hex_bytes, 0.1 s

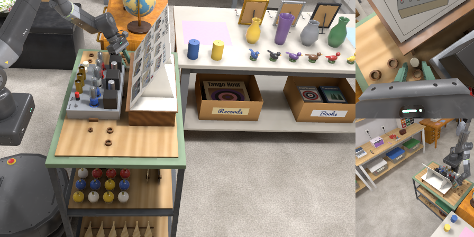R -186 1022 1491, 44 87 -23, -46 0 -89, 38. Base. Camera 1068, 5 68 73, 100 -7 0

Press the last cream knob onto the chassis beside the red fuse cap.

8017FD856800800800A88800800800
